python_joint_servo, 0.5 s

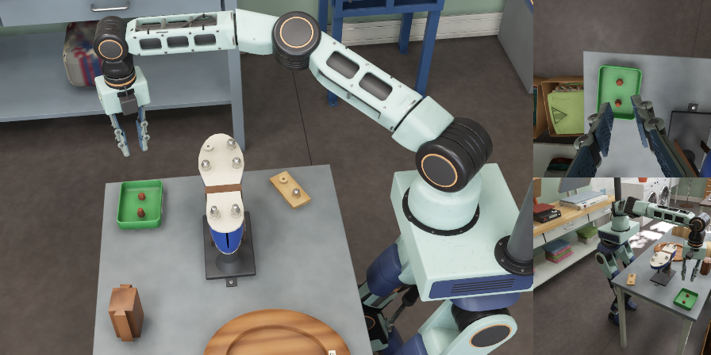R joints 46 70 67 47 -60 87 -112, 643 -274 192, 1 -1 -100, -95 -32 -1, 28. Torso joints 382. Base. Camera 447 863 1267, -6 -68 -73, -99 10 -2
arm.servo_j([0.799, 1.217, 1.164, 0.829, -1.045, 1.520, -1.948])
arm.gripper.move(0.028)
torso.move(0.382)
base.move(0.000, 0.000, 0.000)

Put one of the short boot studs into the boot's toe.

arm.servo_j([1.138, 0.951, 1.297, 1.307, -0.904, 1.510, -1.716])
